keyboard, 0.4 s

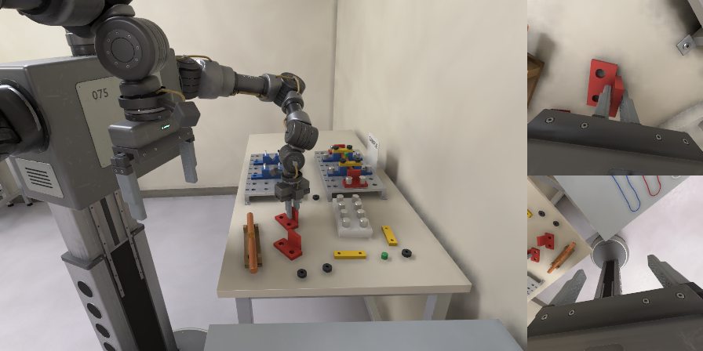R -165 221 421, 0 100 0, -42 0 -91, 110. L 65 581 892, 0 100 0, 88 0 47, 16. Camera 611, -3 43 90, 100 6 0

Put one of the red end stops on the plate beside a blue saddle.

L> r5 w1 e1 x16
